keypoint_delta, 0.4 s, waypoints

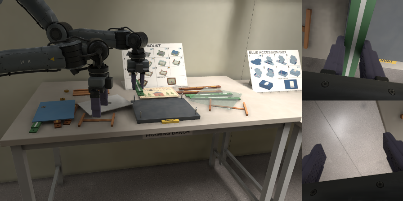R -174 339 774, 0 100 0, 5 0 100, 94. L -53 340 1032, 0 100 0, 98 0 20, 27. Base. Camera 485, 1 37 93, 100 -3 0

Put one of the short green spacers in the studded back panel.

R501548500 L500547501474501494526501505 B500500500
